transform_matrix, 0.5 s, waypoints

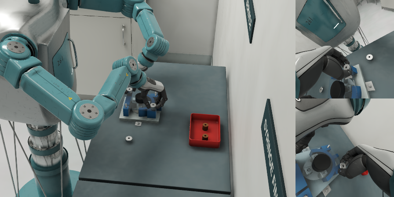R 471 -42 72, 0 1 -100, 93 38 0, 17, tips 15 30 124, 24 62 125, 6 62 125. L 368 46 72, -1 -1 -100, 95 31 -1, 17, tips 17 -31 124, 24 -62 126, 6 -62 125. Base. Camera 600 -1296 1062, -9 79 -61, 99 12 0
right matrix: -0.379 0.925 -0.001 0.471 0.925 0.379 0.006 -0.042 0.006 0.001 -1.000 0.072; gripper: 0.017; thumb: 0.015 0.030 0.124; index: 0.024 0.062 0.125; middle: 0.006 0.062 0.125
left matrix: -0.312 0.950 -0.005 0.368 0.950 0.312 -0.006 0.046 -0.004 -0.007 -1.000 0.072; gripper: 0.017; thumb: 0.017 -0.031 0.124; index: 0.024 -0.062 0.126; middle: 0.006 -0.062 0.125
base: 0.000 0.000 0.000

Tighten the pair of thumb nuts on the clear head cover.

right matrix: -0.347 0.938 0.006 0.472 0.938 0.347 0.004 -0.043 0.001 0.007 -1.000 0.073; gripper: 0.003; thumb: 0.016 0.035 0.123; index: 0.024 0.059 0.125; middle: 0.006 0.060 0.124
left matrix: -0.275 0.961 -0.002 0.369 0.961 0.275 0.001 0.045 0.001 -0.002 -1.000 0.072; gripper: 0.002; thumb: 0.016 -0.035 0.123; index: 0.024 -0.059 0.125; middle: 0.006 -0.060 0.124
